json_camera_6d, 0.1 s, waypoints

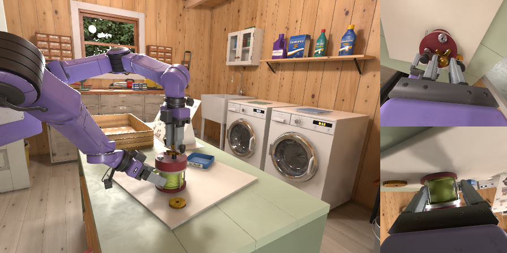R -115 170 741, 68 47 57, -53 -22 82, 81. L -53 56 715, -4 97 23, 73 18 -66, 30. Base. Camera 394, 4 -97 -23
{"right": {"position": [-0.115, 0.170, 0.741], "rotation": [-0.506, 0.857, -0.103, -0.534, -0.217, 0.817], "gripper": 0.081}, "left": {"position": [-0.053, 0.056, 0.715], "rotation": [0.685, -0.142, 0.715, 0.728, 0.184, -0.660], "gripper": 0.030}, "base": [0.000, 0.000, 0.000]}

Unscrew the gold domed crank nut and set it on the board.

{"right": {"position": [-0.115, 0.170, 0.740], "rotation": [-0.508, 0.855, -0.101, -0.530, -0.218, 0.819], "gripper": 0.071}, "left": {"position": [-0.052, 0.056, 0.716], "rotation": [0.997, 0.053, -0.048, -0.059, 0.228, -0.972], "gripper": 0.030}, "base": [0.000, 0.000, 0.001]}
